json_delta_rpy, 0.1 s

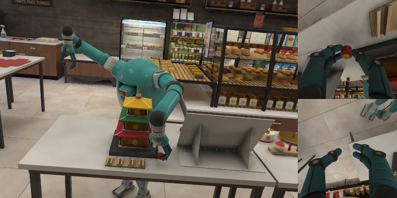R 404 -313 313, 0 0 -100, -40 91 0, 27, tips 0 -23 145, 12 22 147, -12 21 147. L 499 548 52, -34 -7 -94, 20 -98 0, 19, tips 0 18 145, 12 -19 146, -12 -18 146. Base. Camera 1371 1091 678, -76 -56 -32, -61 79 8

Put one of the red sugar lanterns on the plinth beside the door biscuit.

{"left": {"position": {"x": -2.2, "y": -0.6, "z": 17.1}, "rotation": {"roll": 0.0, "pitch": 0.0, "yaw": 4.5}, "grip": 0.03}}
